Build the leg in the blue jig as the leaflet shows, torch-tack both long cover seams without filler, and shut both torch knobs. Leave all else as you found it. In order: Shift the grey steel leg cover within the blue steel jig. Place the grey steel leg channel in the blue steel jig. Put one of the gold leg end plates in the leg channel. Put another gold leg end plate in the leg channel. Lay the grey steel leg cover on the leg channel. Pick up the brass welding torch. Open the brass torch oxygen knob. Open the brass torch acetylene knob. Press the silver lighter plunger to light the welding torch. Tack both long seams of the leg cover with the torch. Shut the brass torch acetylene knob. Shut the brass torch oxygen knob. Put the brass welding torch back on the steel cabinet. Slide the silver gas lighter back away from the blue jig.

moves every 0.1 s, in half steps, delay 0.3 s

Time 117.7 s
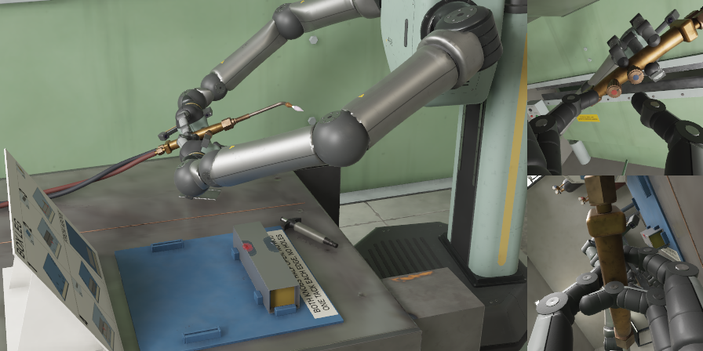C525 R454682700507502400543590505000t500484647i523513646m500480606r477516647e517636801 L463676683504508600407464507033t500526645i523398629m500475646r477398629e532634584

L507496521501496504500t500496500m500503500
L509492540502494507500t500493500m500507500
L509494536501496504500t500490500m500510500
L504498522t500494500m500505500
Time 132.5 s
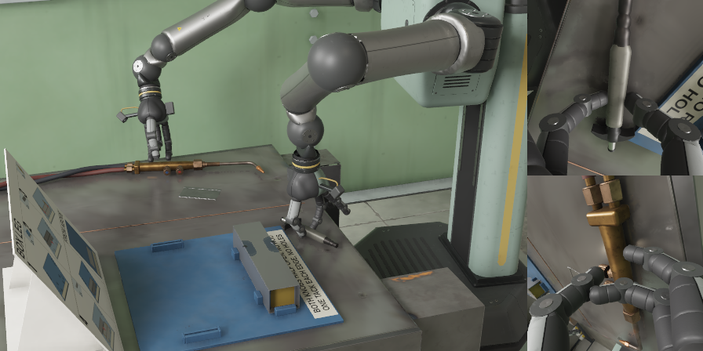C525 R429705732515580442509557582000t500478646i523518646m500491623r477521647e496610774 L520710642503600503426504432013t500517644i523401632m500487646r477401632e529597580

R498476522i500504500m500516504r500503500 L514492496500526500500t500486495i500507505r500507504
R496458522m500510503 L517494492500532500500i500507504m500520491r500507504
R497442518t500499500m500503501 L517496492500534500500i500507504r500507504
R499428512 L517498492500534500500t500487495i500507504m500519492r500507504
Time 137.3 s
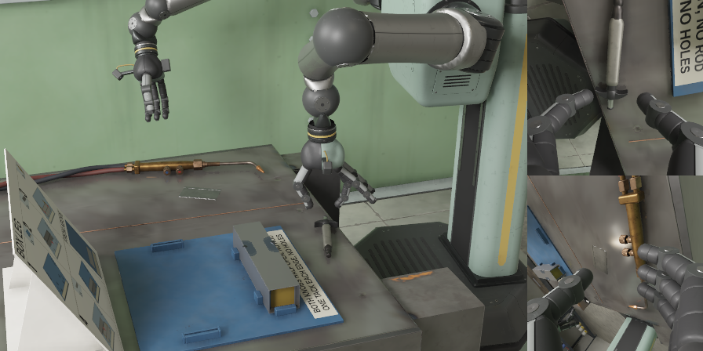C525 R428679740515580442509557582046t500467645i523531646m500531647r477531647e498594779 L529693643504600499400504503045t500532645i523398629m500470646r477397629e532587579

hold
hold
L500500500
hold
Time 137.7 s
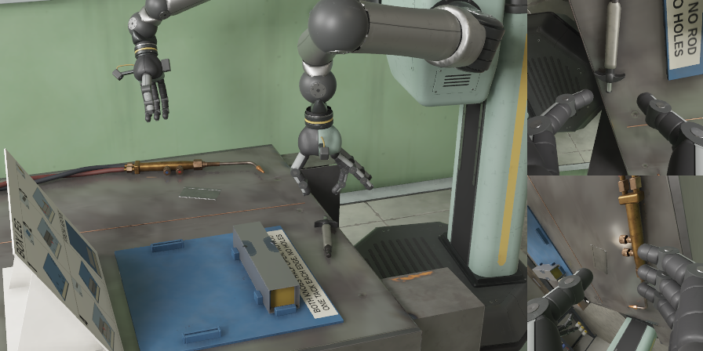C525 R428679740515580442509557582046t500467645i523531646m500531647r477531647e498594779 L528688647505600499400505503045t500532645i523398629m500470646r477397629e530582583

hold
hold
hold
hold
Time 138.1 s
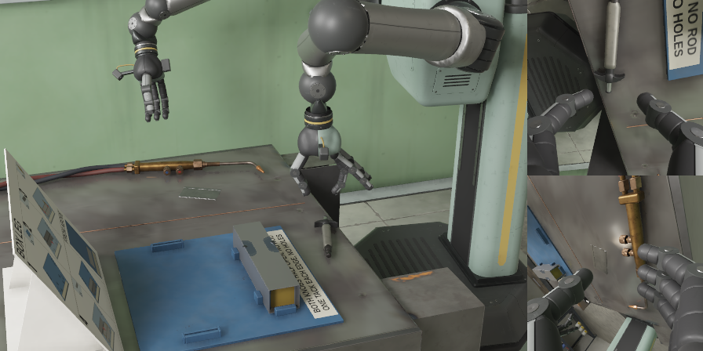C525 R428679740515580442509557582046t500467645i523531646m500531647r477531647e498594779 L528688647505600499400505503045t500532645i523398629m500470646r477397629e530583583

hold
hold
hold
hold
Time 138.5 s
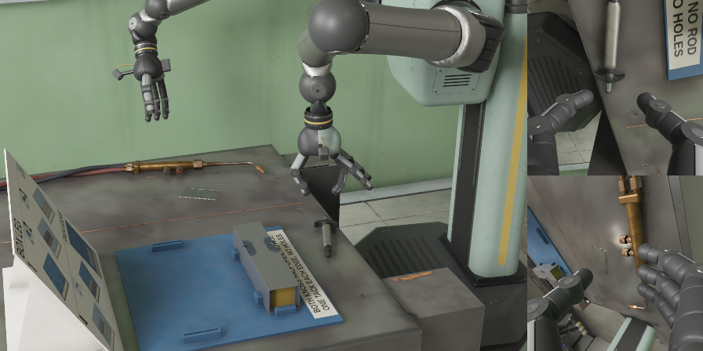C525 R428679740515580442509557582046t500467645i523531646m500531647r477531647e498593779 L528688647505600499400505503045t500532645i523398629m500470646r477397629e530583583

hold
hold
hold
hold
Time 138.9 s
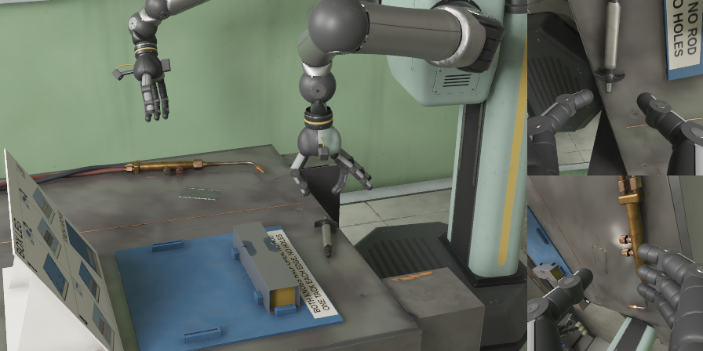C525 R428679740515580442509557582046t500467645i523531646m500531647r477531647e498593779 L528688647505600499400505503045t500532645i523398629m500470646r477397629e530583583

hold
hold
hold
hold
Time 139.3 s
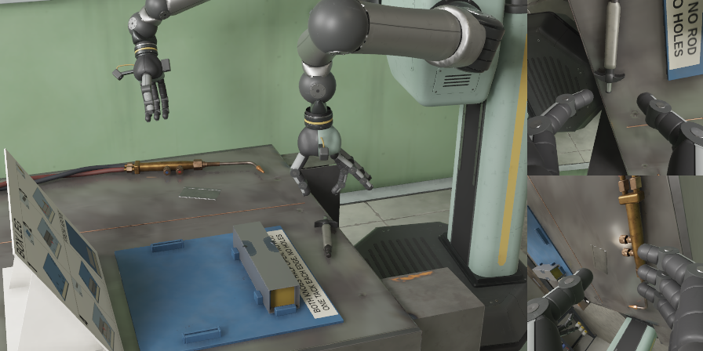C525 R428679740515580442509557582046t500467645i523531646m500531647r477531647e498593779 L528688647505600499400505503045t500532645i523398629m500470646r477397629e530583583

done
